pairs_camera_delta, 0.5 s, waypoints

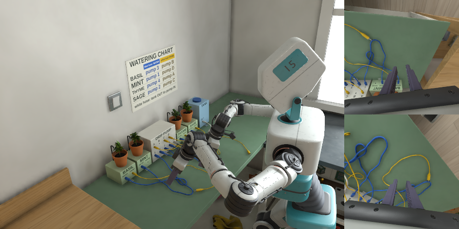R 148 243 1453, -35 83 44, -7 44 -89, 28. L -4 282 1243, -37 72 59, -43 43 -79, 29. Base. Camera 955, -6 -90 -44

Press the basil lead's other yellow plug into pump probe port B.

R: position x=+0 y=+0 z=+0 rotation rx=-0.1 ry=-0.1 rz=+0.1 | L: position x=+0 y=-1 z=+1 rotation rx=-0.1 ry=+0.0 rz=+0.0 | base forward=+0 left=+0 turn_left=+12.7
